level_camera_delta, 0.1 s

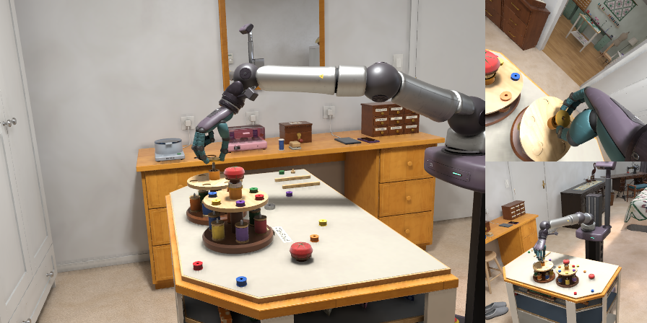R -92 253 1155, 0 100 0, -94 0 -34, 28, tips 15 24 124, 24 68 125, 6 67 125, -10 42 58, -22 41 52. Base. Camera 432, -1 23 97, 100 5 0

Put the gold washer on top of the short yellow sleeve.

R500502501500500500485t500507499i499497499m500496499r500500500l500500500 B500500500
